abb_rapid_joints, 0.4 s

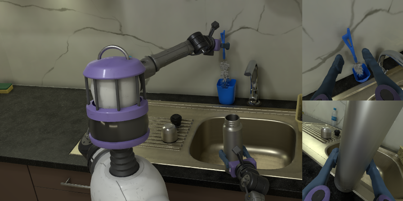R joints 39 -1 -50 84 -111 30 -37, 517 206 936, 29 95 -9, 96 -29 0, 65. L joints 113 46 -115 45 -113 39 46, 757 623 1153, 79 46 -41, 51 -86 3, 48. Torso joints 179. Camera -244 -883 1900, 35 81 -48, 89 -45 -11
T_ROB_R: MoveAbsJ [39.0,-1.1,-50.5,83.6,-111.0,30.3,-36.7], vmax, fine, tool0;
T_ROB_R: g_MoveTo 64.8;
T_ROB_L: MoveAbsJ [112.9,46.3,-115.0,45.1,-113.4,39.0,46.4], vmax, fine, tool0;
T_ROB_L: g_MoveTo 48.5;
Set_torso [179.2];

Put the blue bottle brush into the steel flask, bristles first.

T_ROB_R: MoveAbsJ [39.1,-1.1,-50.5,83.7,-110.9,30.3,-36.7], vmax, fine, tool0;
T_ROB_R: g_MoveTo 55.4;
T_ROB_L: MoveAbsJ [112.1,44.5,-114.0,40.8,-110.6,38.5,42.6], vmax, fine, tool0;
T_ROB_L: g_MoveTo 40.5;
